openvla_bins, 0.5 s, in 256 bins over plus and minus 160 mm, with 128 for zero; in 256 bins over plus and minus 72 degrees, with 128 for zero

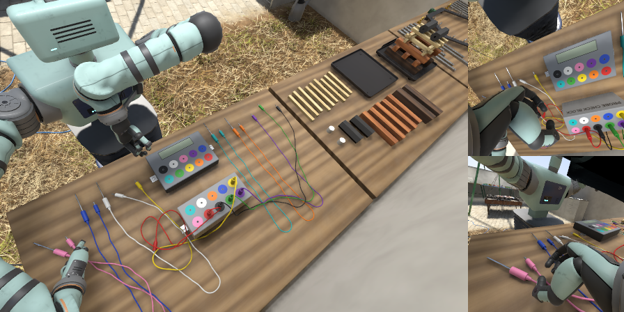R -457 284 615, -66 18 73, 29 -83 47, 10, tips 14 23 90, 14 56 92, 5 37 62. L -231 -8 589, 71 67 21, 59 -40 -71, 10, tips 14 -23 91, 15 -56 92, 5 -36 62. Base. Camera 1584, 14 -46 -88

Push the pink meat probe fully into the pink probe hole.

116 135 142 127 130 127 34 128 128 128 128 128 128 128 128 128 128 128 128 128 128 128 32 128 128 128 128 128 128 128 128 128 128 128 128
